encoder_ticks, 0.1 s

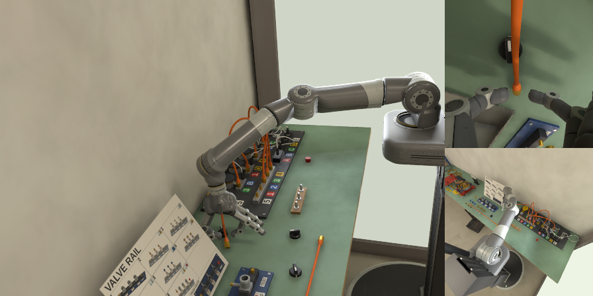R joints -8 87 65 49 142 -84 55, 663 411 39, -10 12 -99, -93 -36 5, 31, tips 0 -28 158, 30 125 157, 0 26 160, -30 124 157. Torso joints 878. Base. Camera 176 1547 1019, 33 -83 -46, -94 -31 -12
1952,3043,2787,2606,3669,1087,2672,31,0,-28,158,30,125,157,0,26,160,-30,124,157,878,0,0,2048

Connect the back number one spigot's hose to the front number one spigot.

1950,3071,2797,2583,3657,1099,2603,24,0,-25,158,30,125,157,0,21,160,-30,124,157,878,0,0,2048
